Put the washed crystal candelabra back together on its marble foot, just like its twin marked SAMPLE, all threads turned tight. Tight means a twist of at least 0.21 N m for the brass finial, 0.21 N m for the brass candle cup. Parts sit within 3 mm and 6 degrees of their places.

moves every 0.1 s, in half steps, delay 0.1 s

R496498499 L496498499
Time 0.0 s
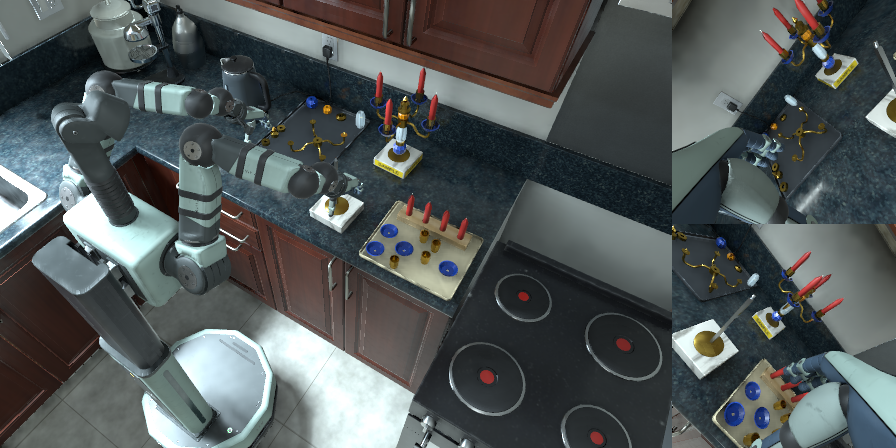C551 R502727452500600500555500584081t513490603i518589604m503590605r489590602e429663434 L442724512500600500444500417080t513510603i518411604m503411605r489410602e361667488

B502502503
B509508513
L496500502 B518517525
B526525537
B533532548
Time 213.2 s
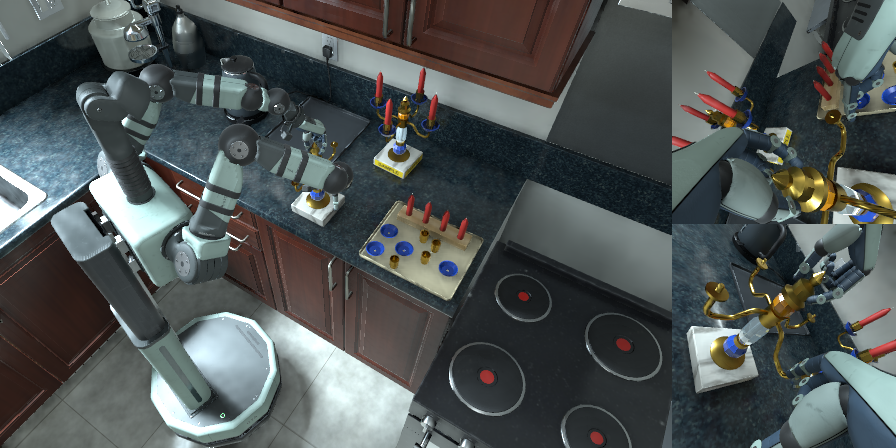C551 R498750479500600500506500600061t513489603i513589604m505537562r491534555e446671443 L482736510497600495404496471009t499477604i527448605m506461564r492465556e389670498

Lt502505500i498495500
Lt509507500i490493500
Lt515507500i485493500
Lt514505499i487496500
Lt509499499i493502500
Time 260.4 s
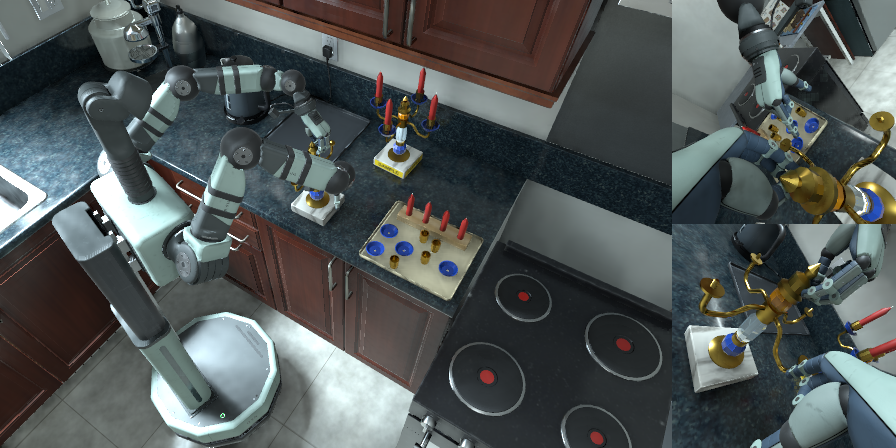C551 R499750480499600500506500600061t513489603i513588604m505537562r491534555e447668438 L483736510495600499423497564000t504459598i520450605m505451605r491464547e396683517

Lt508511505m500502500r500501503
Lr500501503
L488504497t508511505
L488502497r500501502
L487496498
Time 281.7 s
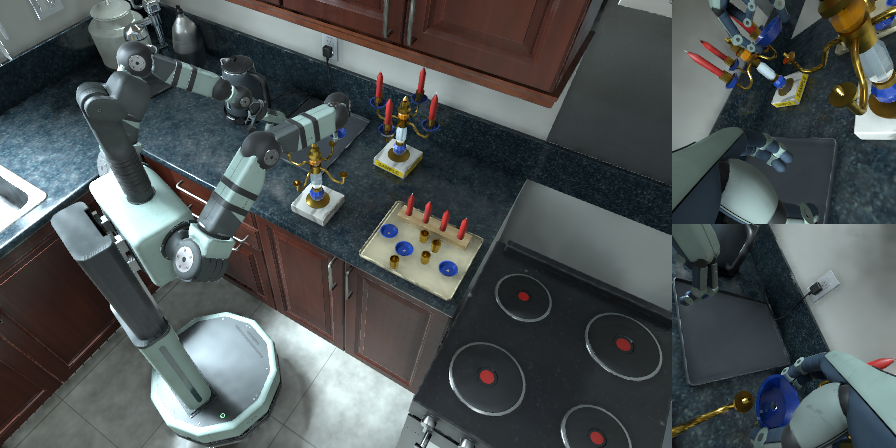C551 R497739531502600499505501600045t513511604i520568605m505568605r491535550e454684453 L451755544499600500406500465045t513489604i520432605m505432605r492466556e369668521

R482522502497500491500
R488514499497500493500
hold
hold
R499500497
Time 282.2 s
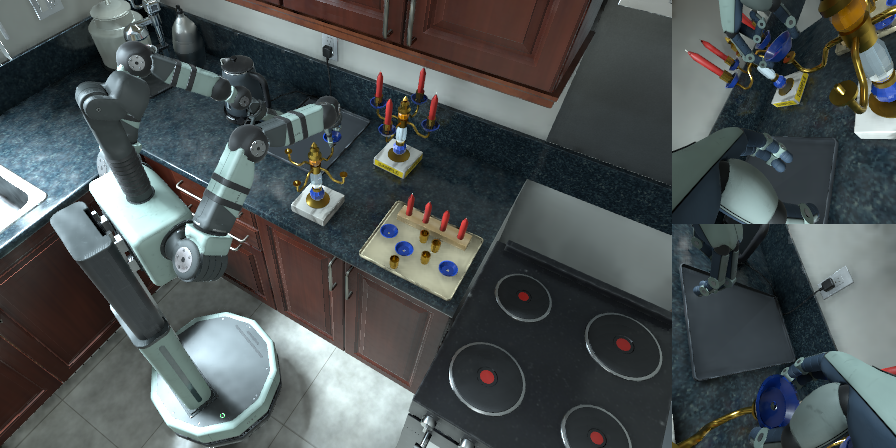C551 R494744532508600495506504600045t513511604i520568605m505568605r491535550e447683457 L451754544500600500406500465045t513489604i520432605m505432605r492466556e369668521

hold
hold
hold
R495500497
hold
hold
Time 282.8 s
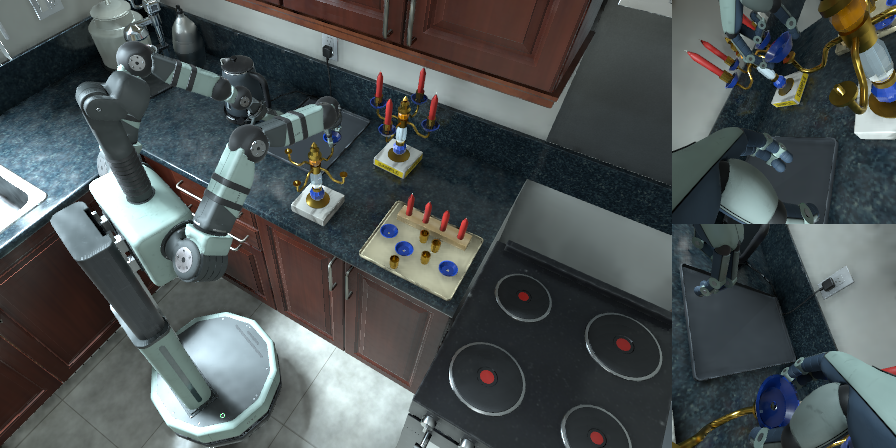C551 R494744532508600495506504600045t513511604i520568605m505568605r491535550e447683457 L451755544499600500406500465045t513489604i520432605m505432605r492466556e369668521

R498500499
R498502499
R498504496
R498504496
hold
hold
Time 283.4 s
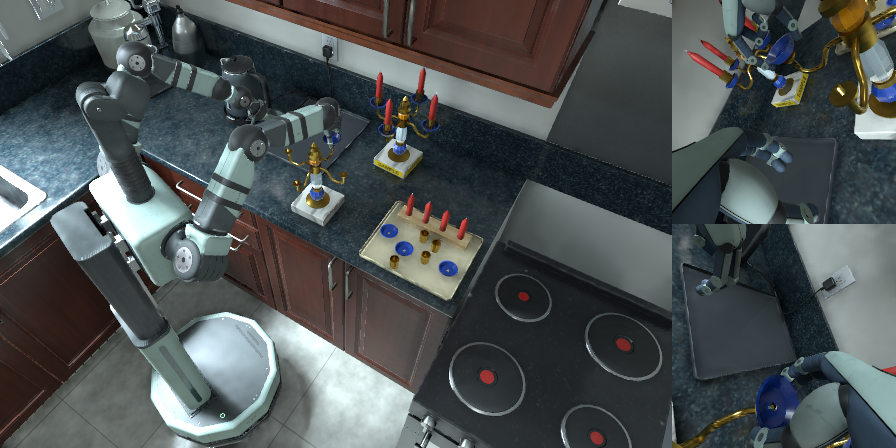C551 R494745532508600495506504600045t513511604i520568605m505568605r491535550e447683457 L451754544500600500406500465045t513489604i520432605m505432605r492466556e369668521

hold
R499502497
R499504497
R498504496
hold
hold
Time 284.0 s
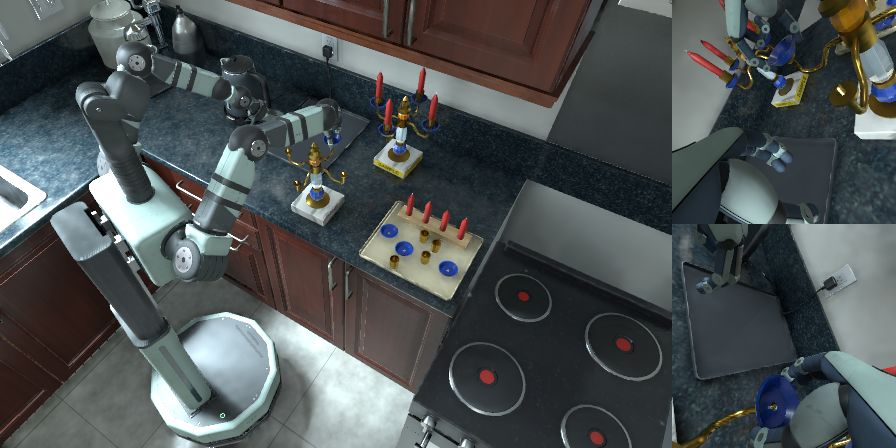C551 R494746532508600495506504600045t513511604i520568605m505568605r491535550e447684457 L451755544500600500406500465045t513489604i520432605m505432605r492466556e369668521

hold
R498500499
R498502499
R499504497
hold
hold
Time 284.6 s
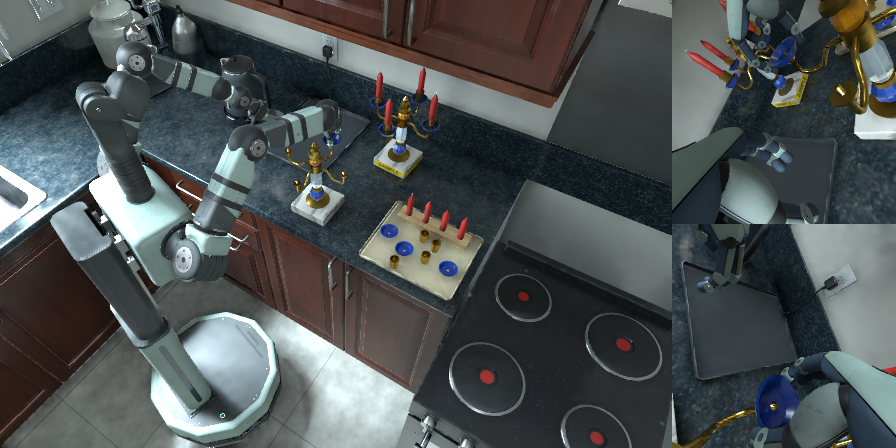C551 R494747532508600495506504600045t513511604i520568605m505568605r491535550e447684458 L451754544500600500406500465045t513489604i520432605m505432605r492466556e369668521

hold
Rt500503500i500499500m500498500
Rt500499500i500499500m500499500
Ri500501500m500501500
hold
Rt500499500i500502500m500502500
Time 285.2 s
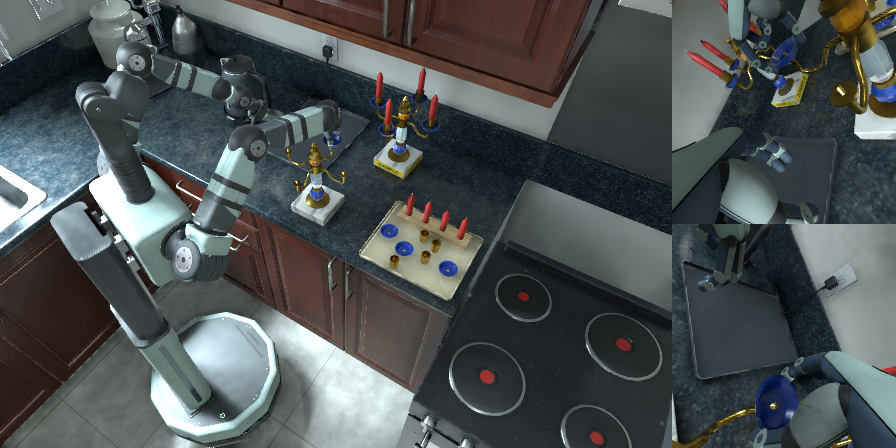C551 R494747532508600495506504600047t513509604i520568605m505568606r491535550e447684458 L451754544500600500406500465045t513489604i520432605m505432605r492466556e369668521

Ri500502500
Rt500495500i500505500m500505500
Rt500492500i500508500m500508500r500499503
R497500498t500490500i500510500m500510500r500499504
Rt500491500i500509500m500509500r500499504
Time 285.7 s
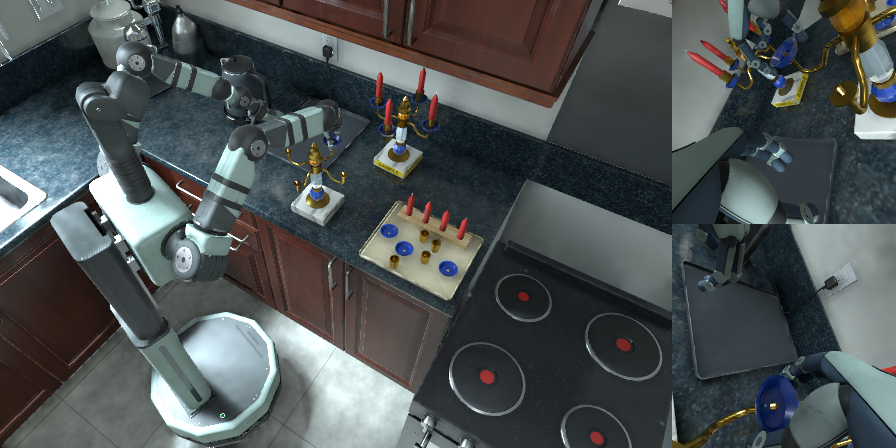C551 R494747532508600495506504600057t513505604i520574606m505574606r491534551e447684458 L451754544500600500406500465045t513489604i520432605m505432605r492466556e369668521

hold
Rr500500502
hold
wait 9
R499492497
R497480498
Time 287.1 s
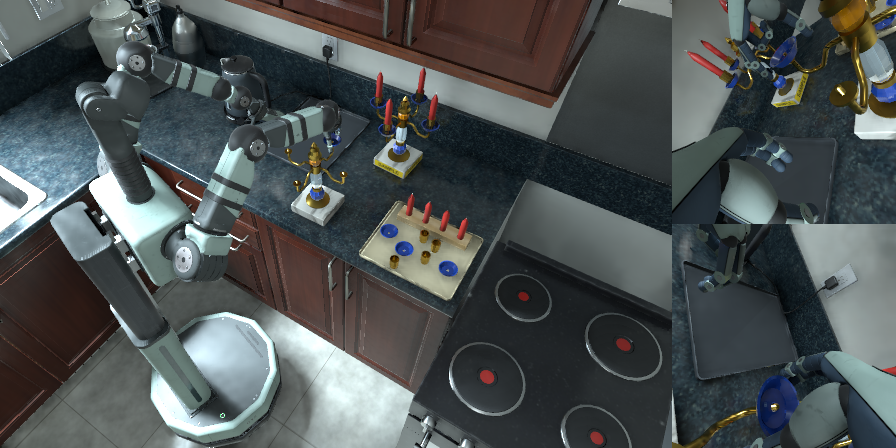C551 R494747532508600495506504600075t513496604i520583606m505583606r491534556e447684458 L451754544500600500406500465045t513489604i520432605m505432605r492466556e369668521

R497464493500502500500
R498452484500504500500
R507454461502510501500
R519468424502520501500e476462474
R529482399502526501500e471460471
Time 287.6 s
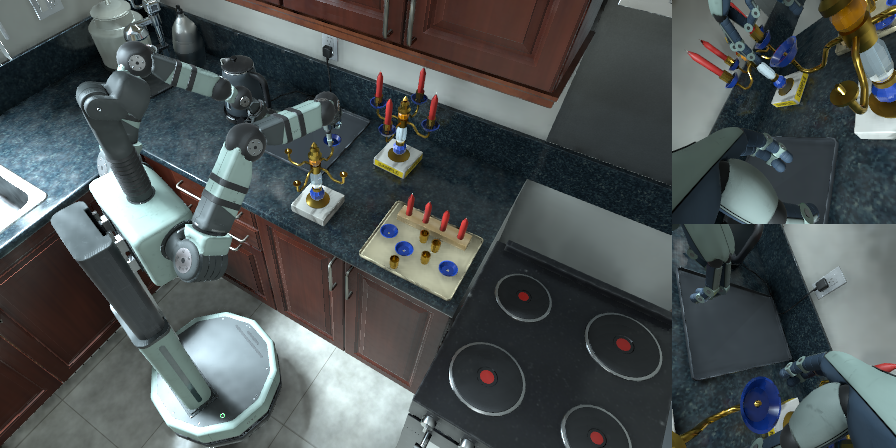C551 R495738529508600495509504599075t513496604i520583606m505583606r491534556e446679454 L451755544500600500406500465045t513489604i520432605m505432605r492466556e369668521

R532488394503528502500e475464469
R536498399503528502500
R541512410502528501500
R544530423501528503500
R549546434501528503500
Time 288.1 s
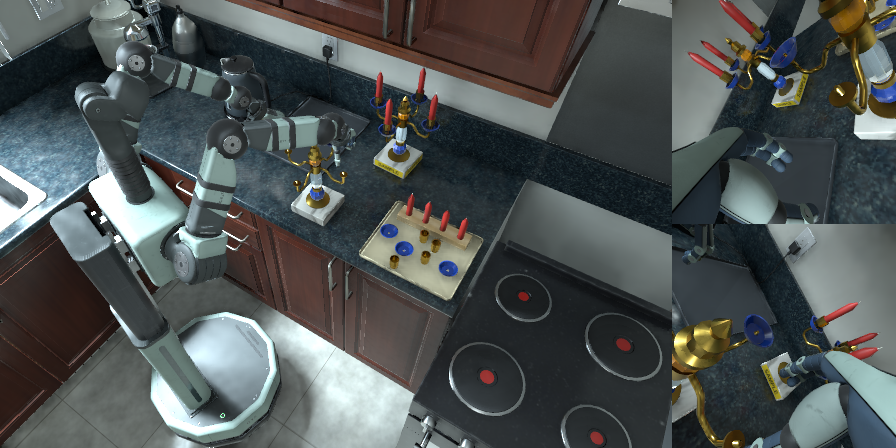C551 R504737503505600497534501594075t513496604i520583606m505583606r491534556e439670446 L451754543500600500406500465045t513489604i520432605m505432605r492466556e369668521

R550562447502528501500
R554576455502530501500
R554584462502528501500
R557586466502528501500
R557590466503528502500
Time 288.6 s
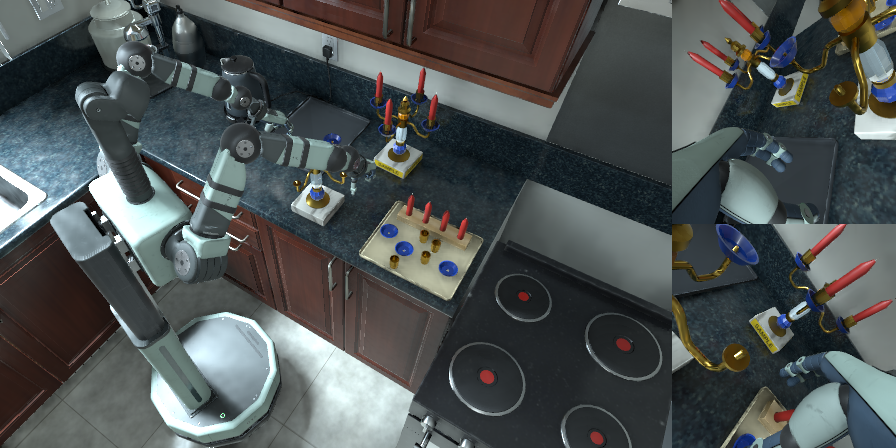C551 R518754490502600497557501582075t513496604i520583606m505583606r491534556e447675447 L451754544500600500406500465045t513489604i520432605m505432605r492466556e369668521

R557590466504530501500
R554584466503528499500
R550580468502526501500
R540564476502520501500
R527544484501514498500
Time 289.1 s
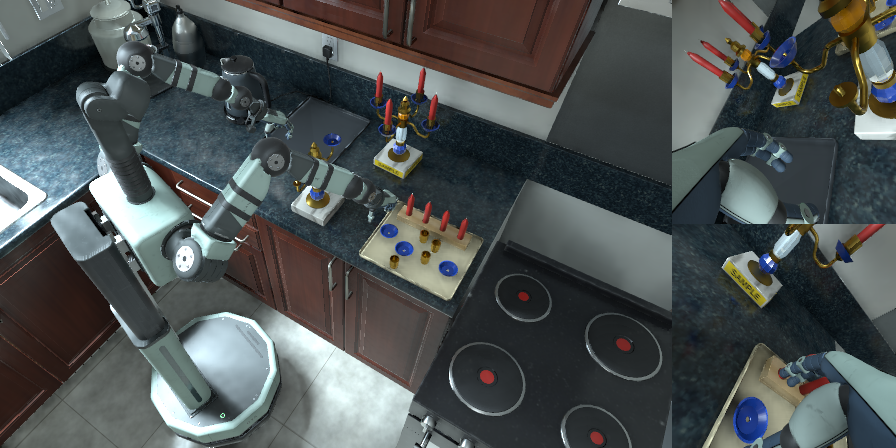C551 R533777482500600499576501565075t513496604i520583606m505583606r491534556e462687449 L451754544499600500406500465045t513489604i520432605m505432605r492466556e369668521

R514522490501508498500
hold
hold
hold
hold
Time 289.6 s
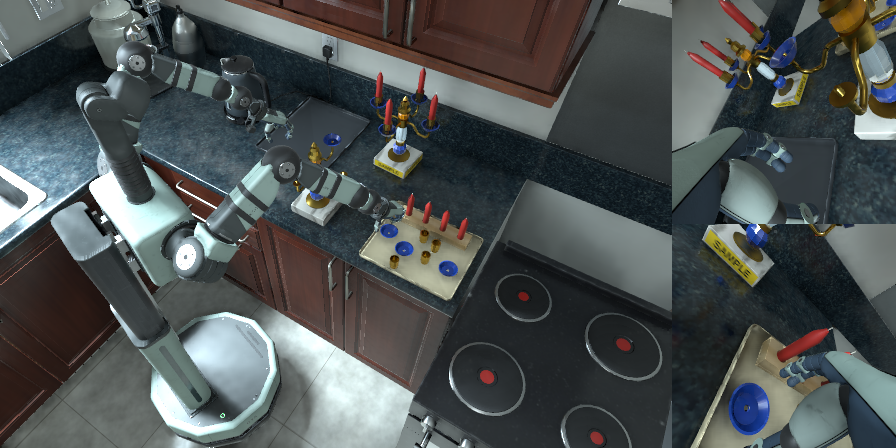C551 R537784479500600500580500560075t513496604i520583606m505583606r491534556e466692449 L451754543499600500406500465045t513489604i520432605m505432605r492466556e369668521

hold
hold
R497498501
hold
R497498501
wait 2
R502506501t500504500i500497500m500498500
R503516502t500503501i499500500m500500499
R506528506t500507501i500498500m500498500r500500498
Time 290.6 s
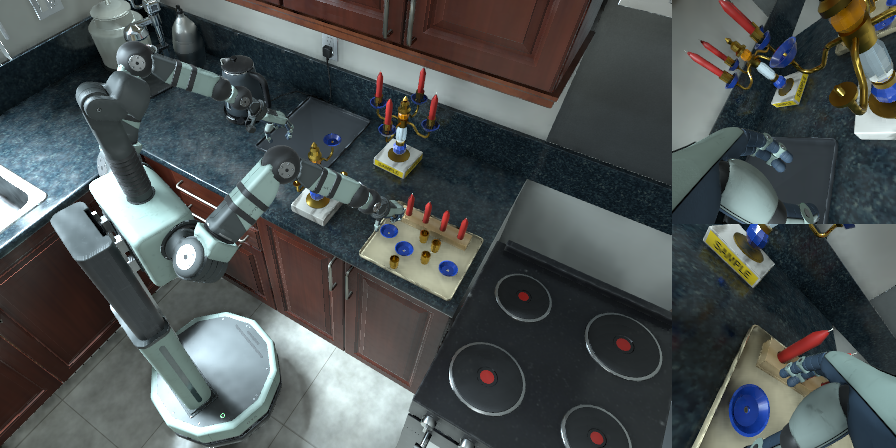C551 R537784480500600500580500560073t513497604i520582606m505583606r491534556e466692449 L451754543499600500406500465045t513489604i520432605m505432605r492466556e369668521

R509534508t500501500m500498500r501500500
R507536504i500499500m500499500
R502534501t500503500i500498500m500497500r500500499
R498528499t500499500i500499500m500499500r499500500
R498524499t500503500i500499500m500498500
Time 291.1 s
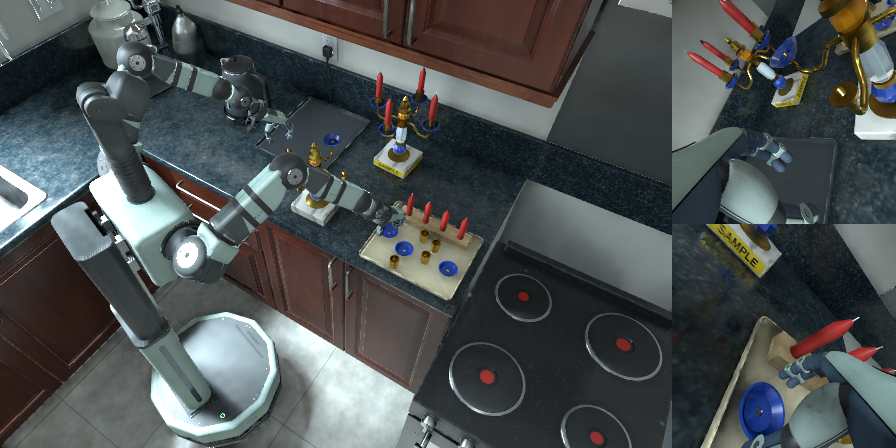C551 R539793481500600500580500560067t513500605i520580606m505580605r492534555e469699450 L452755544499600500406500465045t513489604i520432605m505432605r492466556e369668521

R498516499t500498500m500500499r500500501
R497510501m500500499
R497504501m500501500
Rm500500501
Rt500499500i500501500
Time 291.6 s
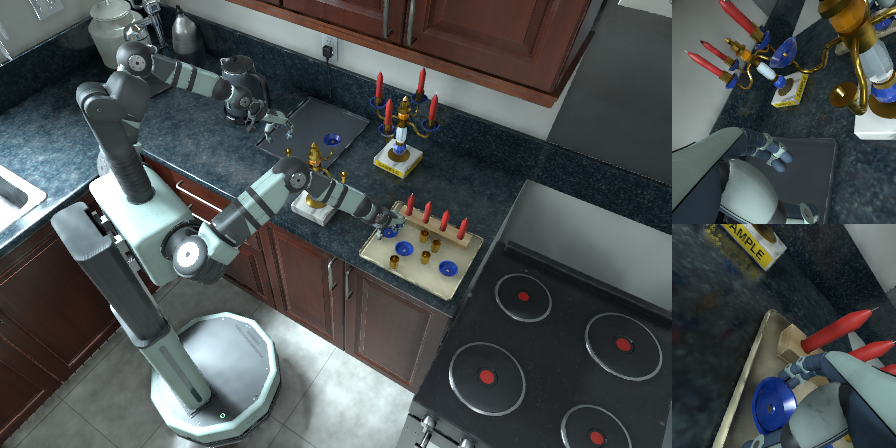C551 R539797481500600500580500560067t513500605i520579606m505579605r492534555e471702451 L451754543499600500406500465045t513489604i520432605m505432605r492466556e369668521

Rt500504500i500498500m500497500r500500499
Rt500504500i500498500m500496500r500500497
R497498498
Rt500503500i500498500m500496500r500500498
Rt500503500i500498500r500500498
Rt500503500i500497500m500497500
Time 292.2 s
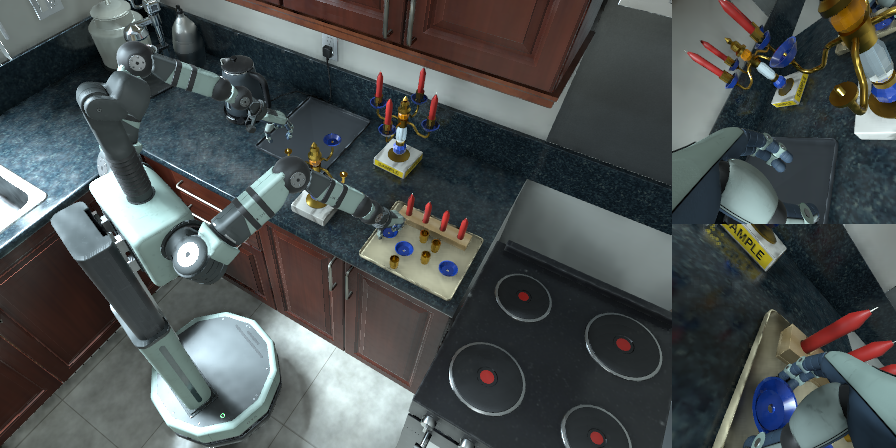C551 R539797481500600500580500560059t513504605i520577606m505575605r492534552e471702451 L451755544499600500406500465045t513489604i520432605m505432605r492466556e369668521

Rt500503500i500497500m500497500r500501498
Rt500498499i500500499m500499500r500500504
Rt500501500i500498500m500496500
Rt500503500i500495500m500495500
Rt500504500
Ri500495500m500495500
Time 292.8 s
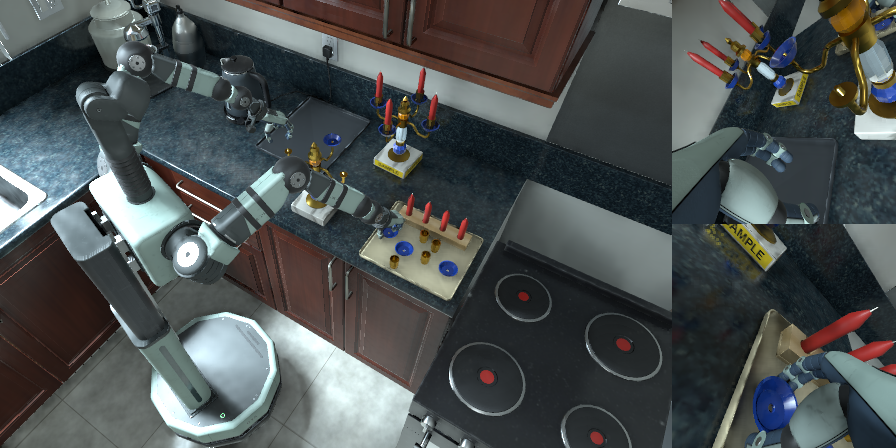C551 R539797481500600500580500560052t513507605i520572605m505570605r492534555e471702451 L451754544499600500406500465045t513489604i520432605m505432605r492466556e369668521

Rt500498500i500495500m501500500
Rt500499500i501500500
Rt500506500i500499500m500498500r500500499
Rt500508500r500500498
Rr500500497
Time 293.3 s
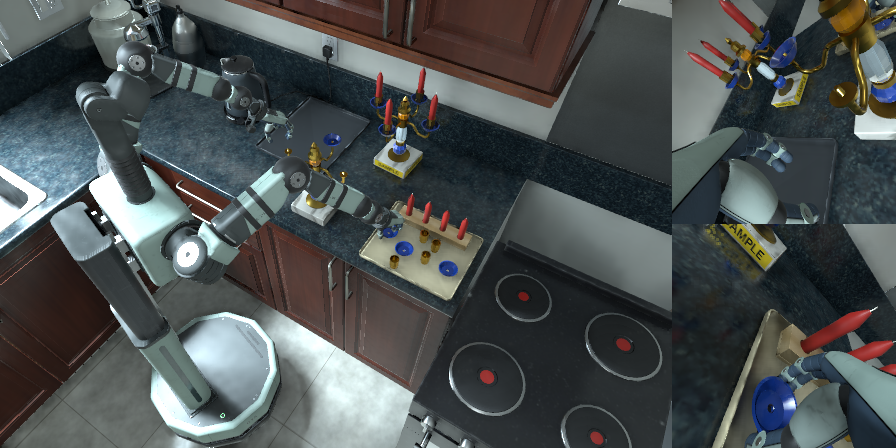C551 R539797481500600500580500560049t513507605i520568605m506568605r492534555e471702451 L451754543499600500406500465045t513489604i520432605m505432605r492466556e369668521

Ri499497500m500496500
Rm500496499r500500498
Rr500500498
Ri500497500r500501498
hold
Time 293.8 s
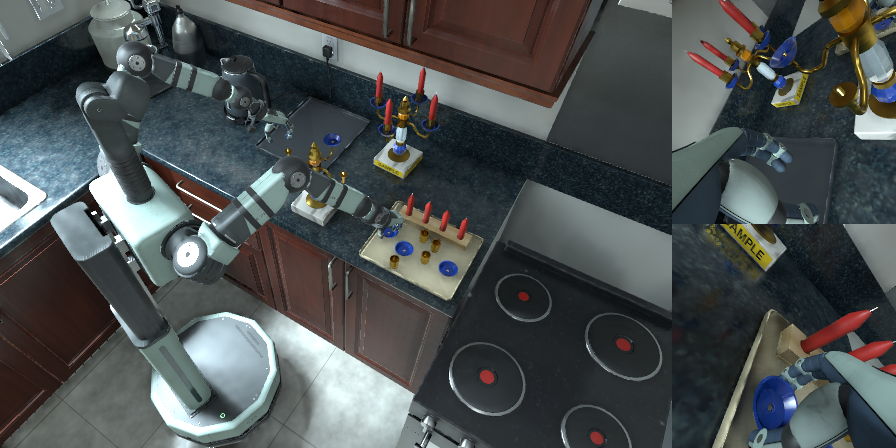C551 R539797481500600500580500560047t513509605i520568605m505567605r492534551e471702451 L451754544499600500406500465045t513489604i520432605m505432605r492466556e369668521

R498492499
R498488499
R497482498
R496478499
R494464501500498500500
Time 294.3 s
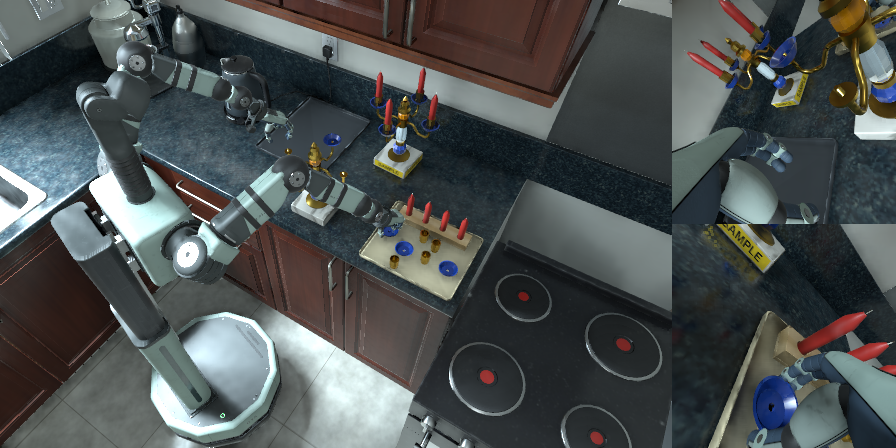C551 R539795481500600500580500560047t513509605i520568605m505567605r492535550e470701450 L451755544499600500406500465045t513489604i520432605m505432605r492466556e369668521

R491448503500494500500e482474502
R477430509500486500500e477462499
R464416514500478500500
R459406518500472500500
R457408517500470500500
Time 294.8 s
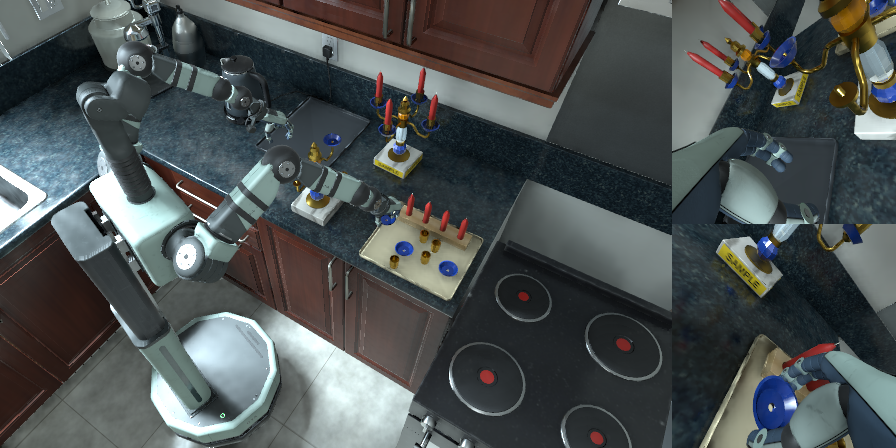C551 R535781483500600500574500567047t513509605i520568605m505567605r492535550e464691450 L452755544499600500406500465045t513489604i520432605m505432605r492466556e369668521

R457408517500472500500
R458408520500472500500t501506500r500501499
R458408520499472502500
R459408518499472502500
R459406518502472501500
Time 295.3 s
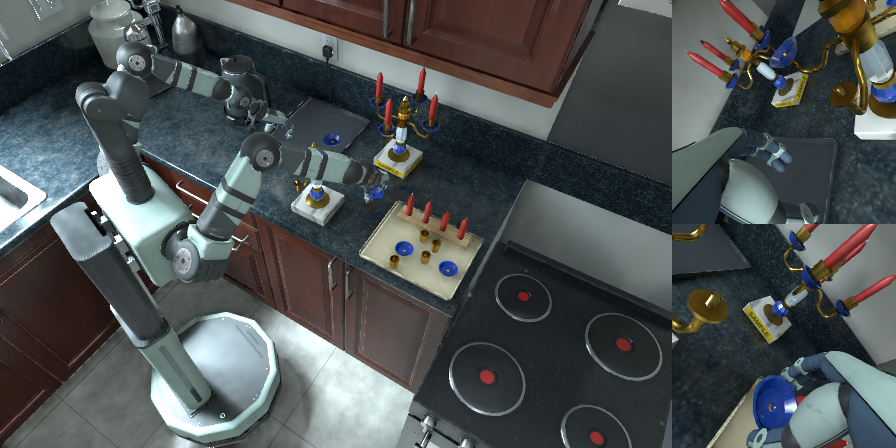C551 R524757488500600500554500584046t513509605i520568605m505567605r492535549e455678445 L451754544499600500406500465045t513489604i520432605m505432605r492466556e369668521

R457410517502472501500
R451426520500472500500
R446448524500472500500
R446476527500476500500
R451500523500482500500
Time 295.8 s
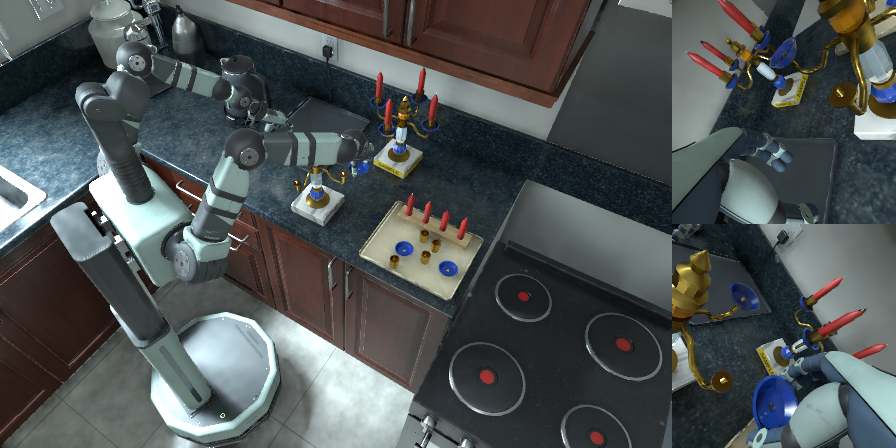C551 R513736494500600500531500595046t513509605i520568605m505567605r492536549e449671439 L451754543499600500406500465045t513489604i520432605m505432605r492466556e369668521

R469508513
hold
R498500496502500501500
hold
hold
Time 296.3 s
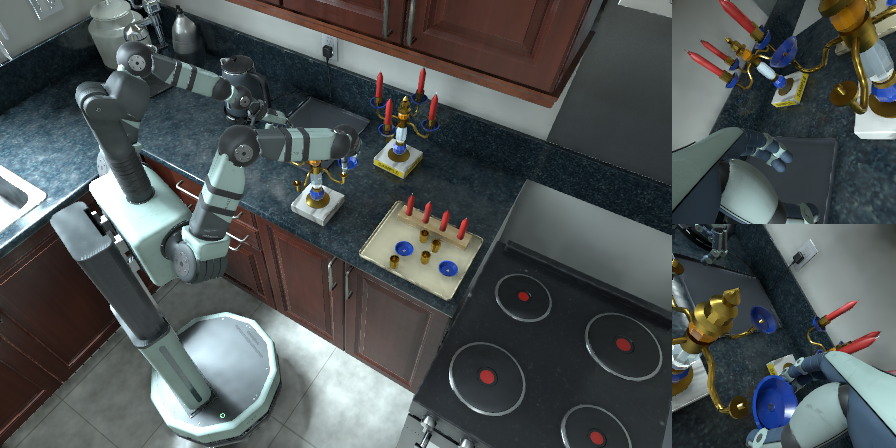C551 R506737497500600500523500597046t513509605i520568605m505567605r492536549e447670440 L451755544499600500406500465045t513489604i520432605m505432605r492466556e369668521

R494506501
R489516502
R484524502
R484526502
R487522501
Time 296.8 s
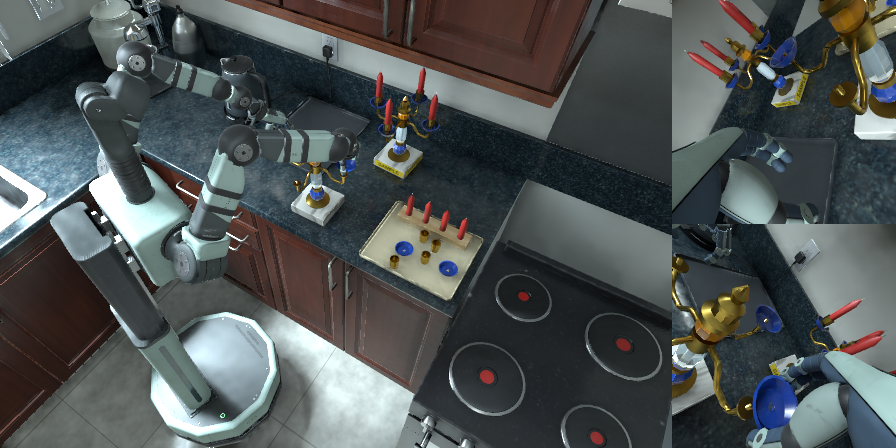C551 R505740497500600500523500597046t513509605i520568605m505567605r492536549e446670442 L451754544499600500406500465045t513489604i520432605m505432605r492466556e369668521

R491514499
hold
R498500499
hold
hold
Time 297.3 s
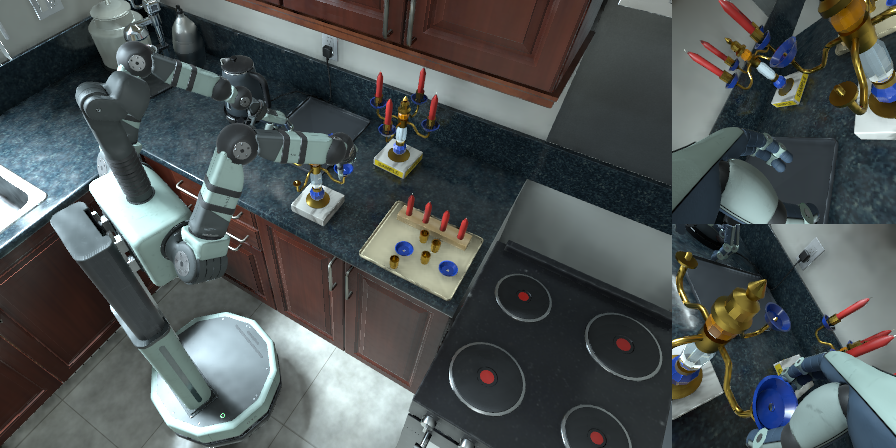C551 R503743498500600500523500597046t513509605i520568605m505567605r492536549e445671443 L451754544499600500406500465045t513489604i520432605m505432605r492466556e369668521

R498500499
R498502499
R498504499
R497504498
R497504498
hold
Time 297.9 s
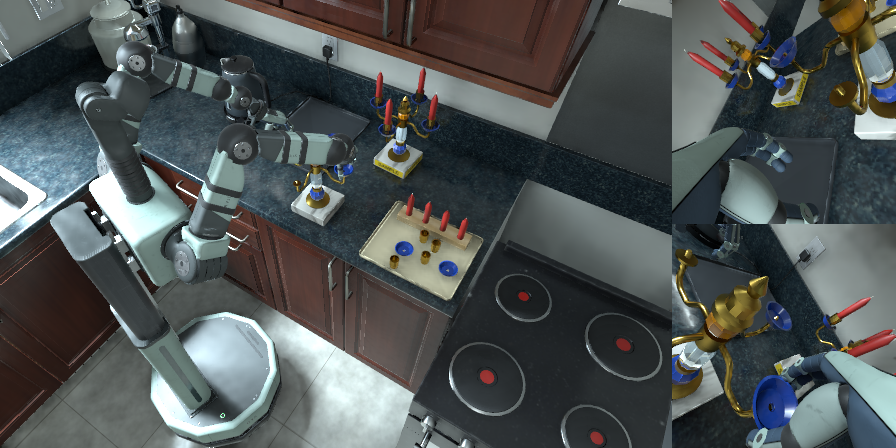C551 R503744498500600500523500597046t513509605i520568605m505567605r492536549e445671443 L451754544499600500406500465045t513489604i520432605m505432605r492466556e369668521

R498502499
hold
hold
hold
R497500498
R497502498
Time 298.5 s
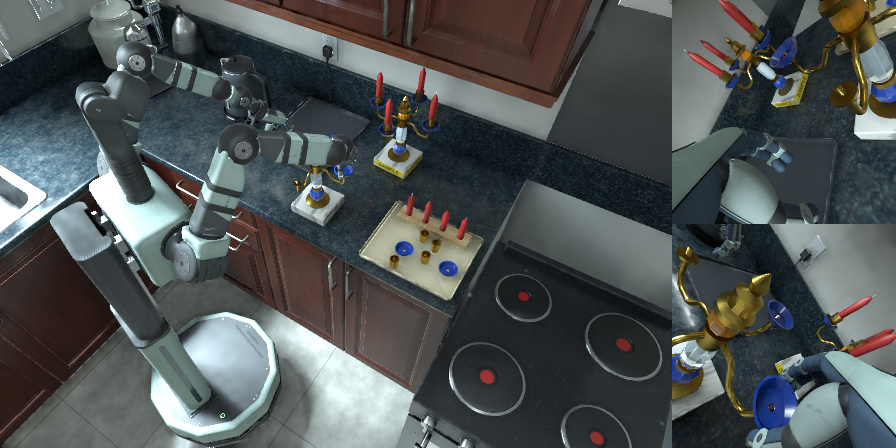C551 R503745498500600500523500597046t513509605i520568605m505567605r492536549e445671444 L451754544499600500406500465045t513489604i520432605m505432605r492466556e369668521

R498502499
hold
hold
hold
R497502498e502506508
R497504498
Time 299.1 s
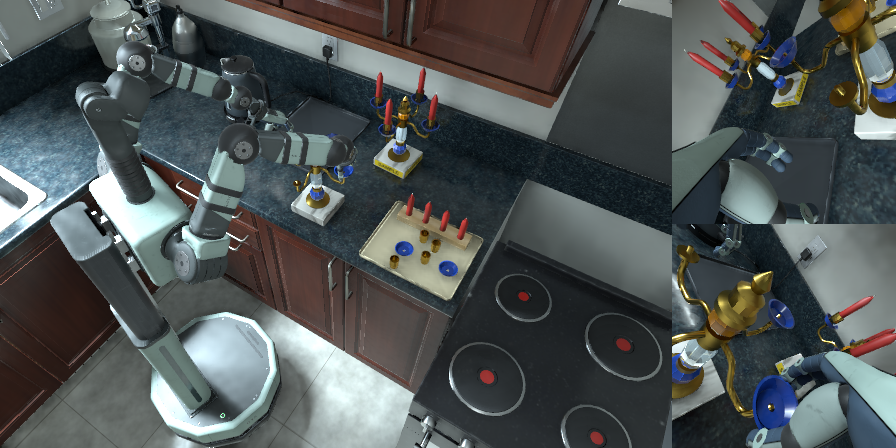C551 R503746498500600500523500597046t513509605i520568605m505567605r492536549e445671444 L451754544499600500406500465045t513489604i520432605m505432605r492466556e369668521

hold
R498502499t499505500
hold
hold
hold
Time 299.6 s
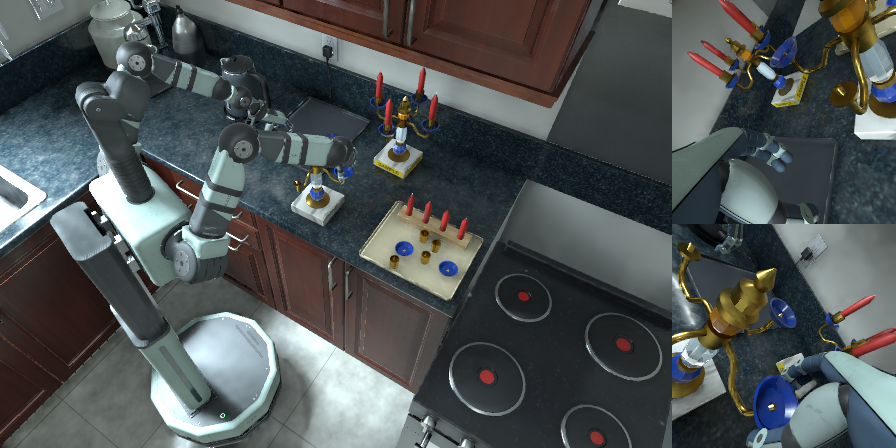C551 R503747498500600500523500597046t513509605i520568606m505567605r492536549e445672445 L451754544499600500406500465045t513489604i520432605m505432605r492466556e369668521

R497498498t500504500i500499500m500498500
Rt500501500m500499500
Rt500499500i500501500m500501500
hold
Rt500499500i500501500m500501500
